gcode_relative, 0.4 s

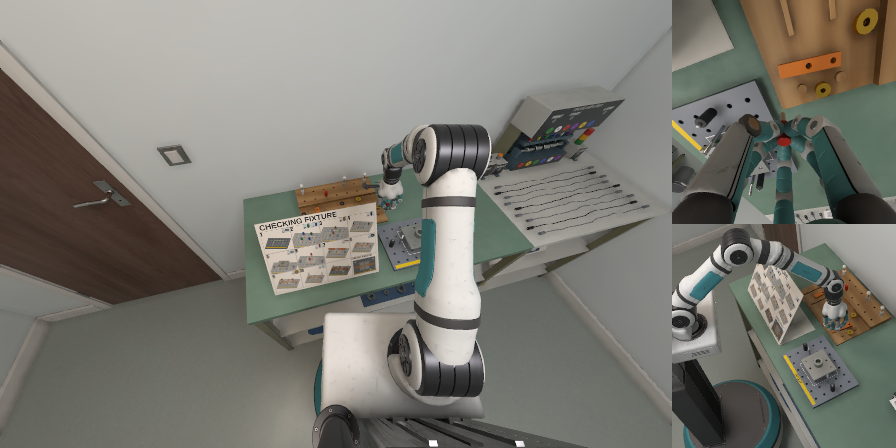R 657 -37 118, 1 -10 -99, 53 -84 9, 10, tips 0 -13 145, 12 -4 144, 8 10 145, -7 11 145, -12 -4 145. Base. Camera 17 187 861, 59 0 -81, 0 -100 0

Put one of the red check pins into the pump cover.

G91 G1 X-48.4 Y-77.1 Z4.6 A-3.8 B-0.3 C-24.4 S0.0
M100 (thumb) 0.0 -6.0 6.0
M100 (index) 7.9 -4.1 10.0
M100 (middle) 4.9 6.8 9.8
M100 (ring) -6.0 6.7 9.9
M100 (little) -7.9 -3.2 10.0
